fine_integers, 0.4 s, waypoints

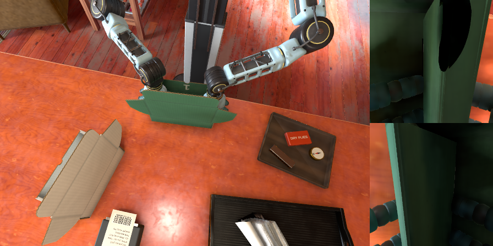R 457 -113 5, 1 -4 -100, -9 100 -4, 33, tips 18 -25 109, 19 24 109, -19 24 109, -19 -24 110. L 435 127 -4, -1 10 -99, -11 99 10, 3, tips 19 8 107, 19 -12 107, -19 -12 106, -19 7 106. Base. Camera 826 76 744, -38 -7 -92, -22 98 2
45721,-11325,515,-1400,31315,-688,3259,1847,-2455,10890,1857,2424,10927,-1857,2426,10929,-1857,-2419,10956,43531,12683,-396,1673,-31310,-1624,322,1858,763,10651,1857,-1178,10651,-1857,-1242,10626,-1857,717,10605,0,0,0

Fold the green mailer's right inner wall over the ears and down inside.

45791,-11597,766,-1404,31342,-697,3220,1847,-2555,10991,1857,2322,10927,-1857,2324,10929,-1857,-2519,10956,43250,12785,-1714,1652,-31267,-1690,0,1859,73,10176,1857,-82,9836,-1857,-247,9829,-1857,-285,9835,-4,-6,0
